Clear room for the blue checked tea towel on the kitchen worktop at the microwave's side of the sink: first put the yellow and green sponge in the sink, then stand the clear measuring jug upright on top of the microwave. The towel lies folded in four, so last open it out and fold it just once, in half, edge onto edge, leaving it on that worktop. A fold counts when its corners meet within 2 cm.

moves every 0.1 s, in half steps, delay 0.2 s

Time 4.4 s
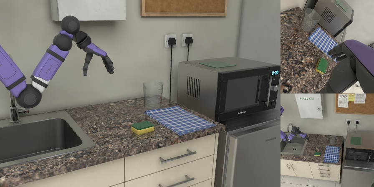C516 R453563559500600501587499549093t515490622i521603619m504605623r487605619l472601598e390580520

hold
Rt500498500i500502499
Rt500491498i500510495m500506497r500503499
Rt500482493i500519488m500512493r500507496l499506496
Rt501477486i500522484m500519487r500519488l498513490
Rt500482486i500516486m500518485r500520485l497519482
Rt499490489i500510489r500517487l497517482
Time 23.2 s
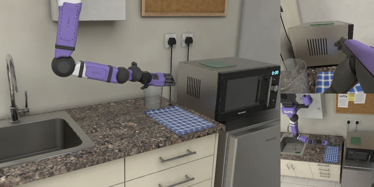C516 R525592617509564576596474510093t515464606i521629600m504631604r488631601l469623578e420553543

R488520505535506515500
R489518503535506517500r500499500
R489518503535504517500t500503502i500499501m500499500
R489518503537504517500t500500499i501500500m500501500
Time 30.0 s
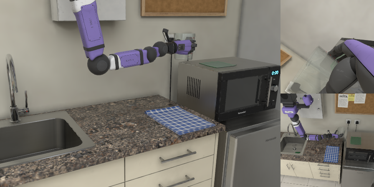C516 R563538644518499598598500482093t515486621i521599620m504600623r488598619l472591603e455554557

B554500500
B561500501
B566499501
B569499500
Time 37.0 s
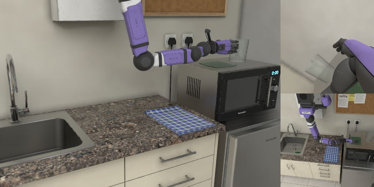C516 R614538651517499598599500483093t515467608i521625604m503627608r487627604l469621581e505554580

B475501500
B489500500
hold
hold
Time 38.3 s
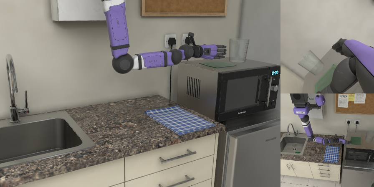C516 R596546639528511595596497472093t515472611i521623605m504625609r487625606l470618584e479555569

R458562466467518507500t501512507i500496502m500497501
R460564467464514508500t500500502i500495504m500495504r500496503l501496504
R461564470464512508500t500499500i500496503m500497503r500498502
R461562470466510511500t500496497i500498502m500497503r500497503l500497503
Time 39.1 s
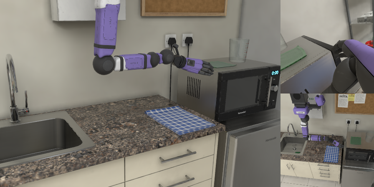C516 R580573625542555572589488457093t515478617i521616611m504618615r487617613l471612590e460554560

R463564470466504517500t501523507i500490504m500494502
R463562470465502519500t500502502i500496503m500496503r500497502l500497502
R464564468467502519500t500497499r500498502
R464564468468502522500t500496499i500502499m500501500r500497502l500497502
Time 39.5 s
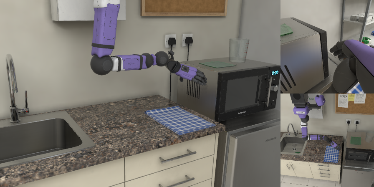C516 R572587618537575555589488457093t515487619i521610614m504613617r487613615l471609593e459554556

R464564468468502522500t500517502i500492502m500495501
R465562471470502524500t500502501i500497502m500496502r500496502l500497502
R467562471470502524500t500501500i500499501m500499501
R467562471471504527500t500508501i500496501m500497501r500496502l500497503
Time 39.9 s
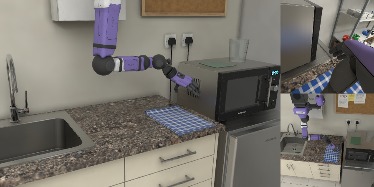C516 R563601611525590536590492458093t515490621i521607616m504611619r488610617l471606595e461554556

R467562471471504527500t500498501i500499501m500499501
R470556474475504526500t500509502i500494502m500496501
R482536482485504516500t500492500i500501501m500499502
R494514492494502507500
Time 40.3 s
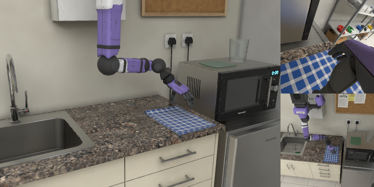C516 R556614605508598517590500457091t515498622i521602619m504606621r488606619l471603598e466555560

R499502498498500501500
R500498500
hold
hold
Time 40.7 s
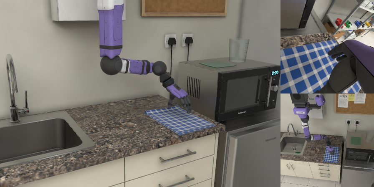C516 R553619602501600510589503455093t515491623i521603619m504605623r488605619l471602598e469555563

hold
hold
R502500501
R502502501
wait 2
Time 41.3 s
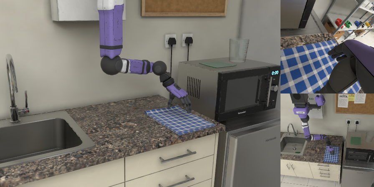C516 R553619602501600509589503455093t515490622i521603619m504605623r488605619l471602598e469555563

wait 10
R501516496495514503500
R502532494488528505500
R504540499488530505500
R501538496489524503500
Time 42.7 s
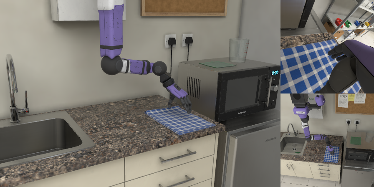C516 R553620601501600508588503452093t515490622i521603619m504605623r488605619l471602598e470555565

R500536494493514502500
R501530498
R501520498
R500508500
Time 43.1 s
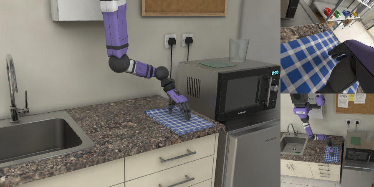C516 R554628601499600501578501438093t515490622i521603619m504605623r488605619l471602598e477555574

hold
hold
R500504500
hold
R500504500m500499500
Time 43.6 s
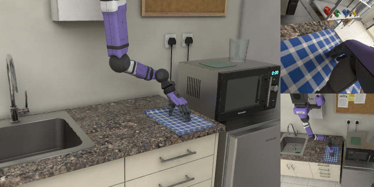C516 R554631601499600501578501438093t515490622i521603619m504606623r488605619l471602598e477555575

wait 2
R493504502501484502500
R489506503501470502500t501501499
R485506500499462502500m501499500
R486504504502460501500
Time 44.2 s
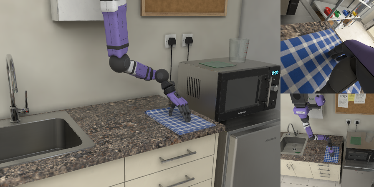C516 R554631601499600501580501440093t515490622i521603619m503605623r488605619l471602598e476555573

R486504504502460501500
R485506502502460501500m502497501
R486504504502460501500t498500500m502496501
R485504502501460502500t498499500
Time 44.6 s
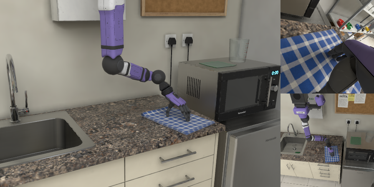C516 R551631601499600500593501463093t516491621i521603619m503607622r488605619l471602598e469555564

R486506504501460502500m502496501
R489506503501460502500t498500500m502496501
R489506501501458502500
R489506501501458502500m502496502
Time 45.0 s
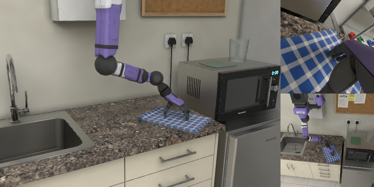C516 R549631602499600499599501489093t516490621i521603619m504606622r488605619l471602598e462554557

R490506499501460502500t498500501m502495502
R492506500503460503500
R492506498503460505500
R495506496501460504500
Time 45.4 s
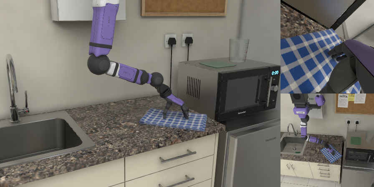C516 R548631602500600499599500517093t515490622i521603619m504606623r488605619l471602598e455553555

R497508495501458504500
R497508495501458502500
R500508494501460502500
R502506494499460504500m501499500
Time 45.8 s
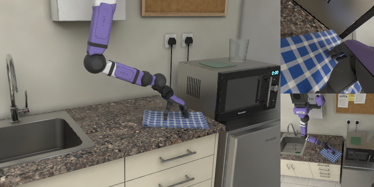C516 R548631601500600499590501543093t514490622i521603619m504604623r488605619l471602598e451553560

R504506493499460504500t499501499
R504506493501460504500
R502506492501460504500t500501499m501500500
R505506491499458504500m501500500
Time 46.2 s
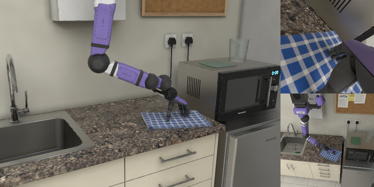C516 R550631600500600499575501566093t514490622i521603619m504603623r488605619l471602598e455554566

R505506491499458502500m501501500
R505504491499462502500
R501504496499476504500
Rt499499501
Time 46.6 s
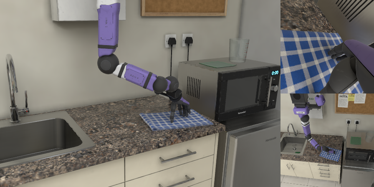C516 R551631598501600499554501584093t515491621i521603619m504604623r488605619l471602598e466555568

Rm501500501
R496504499499498502500t499499500
Rm501501501
hold
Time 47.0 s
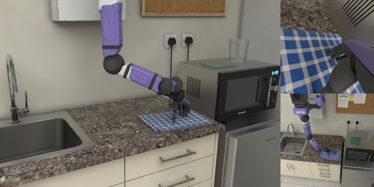C516 R551631598500600499546501589093t515490622i521603619m504605623r488605619l471602598e471555567

R498504499m501500500
R500504494499490502500t500498500
R503504489498480501500
R507504483498476501500
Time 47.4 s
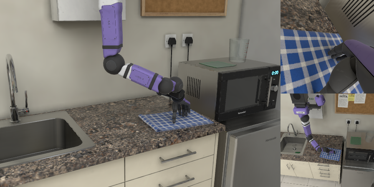C516 R551631597500600499545501589093t515490622i521603619m504605624r488605619l471602598e471555567

R507504485499478502500m500498500
R503504489499486502500
Rm499496501
Rm499496501
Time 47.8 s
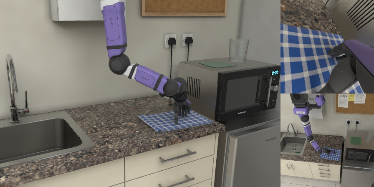C516 R553631595500600499532501595093t515488622i521603619m505608622r488605619l471602598e479555565

R499502498m500495501
R499498498498498499500t499504500i500498501m500493501r500497500l501498501
R496478499495492488500t500519502i500492502m500493501r500494500l501496502
R497454503492484477500t501538502i500483504m500489502
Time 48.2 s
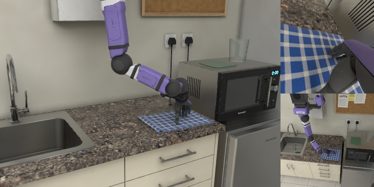C516 R553631595500600499530501595093t515488622i521603619m504607622r488605619l471602598e480555565

R502446515492476472500t503550495i500476504m500486501r500495500l500496502
R515456525492472477500t503539491i500477502m500483499r500494500l500495503
R523474540493466488500t499477498i500508498m500501498r500497500l500497502
R531490551495464494500t498466502i500513498m500503499r500496500l500497502
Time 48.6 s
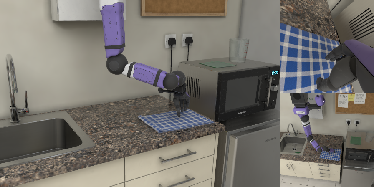C516 R553622596515599495518502598042t516531622i521583624m504592624r488598619l472597601e475555566

R537496557498462499500
R535500558499462504500t499492499i500501500m500497500r500495500l500496502
R539500558498462508500i500498501m500497500r500496500
R540500560498464512500t500502500i500495501m500496500r500496500l500497501
